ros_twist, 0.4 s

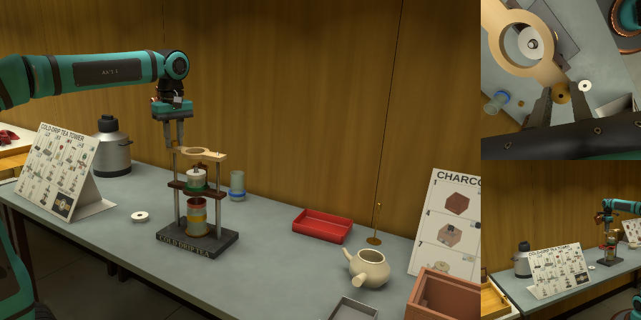R 483 -183 307, 0 0 -100, -82 57 0, 26. Base. Camera -437 -763 610, 88 35 -32, 37 -93 1

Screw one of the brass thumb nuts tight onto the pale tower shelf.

twist: {linear: {x: 0.000, y: 0.000, z: 0.000}, angular: {x: 0.01, y: -0.01, z: -2.06}}
gripper: {position: 0.000}
cmd_vel: {linear: {x: 0.000, y: 0.000}, angular: {z: 0.000}}
